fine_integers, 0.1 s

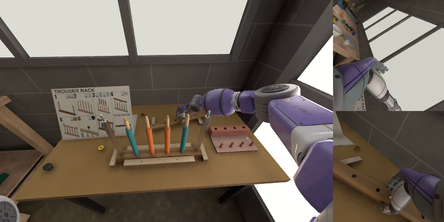R 605 -363 32, 1 9 -100, 99 -12 0, 37, tips 15 16 124, 21 68 125, 4 68 126, -12 68 122. L 563 216 589, 75 -65 9, -65 -76 0, 96, tips 15 12 123, 21 -106 124, 4 -106 125, -13 -107 122. Base. Head -27 40. Camera 163 -38 559, 68 -34 -65, -45 -89 0
60547,-36259,3156,-23088,-20403,-956,3714,1485,1571,12408,2087,6789,12527,414,6780,12553,-1247,6774,12167,56306,21560,58916,17142,-6394,18777,9600,1504,1198,12309,2111,-10566,12423,397,-10620,12530,-1255,-10689,12155,0,0,0,-4668,7016

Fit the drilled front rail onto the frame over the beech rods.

60531,-36254,3160,-23088,-20403,-955,2020,1585,3029,12208,2094,6264,12378,414,6556,12402,-1246,6464,12163,56273,21554,58907,17141,-6395,18777,9600,1502,1195,12309,2112,-10563,12425,397,-10617,12530,-1257,-10692,12153,-3,3,-1,-4659,7012
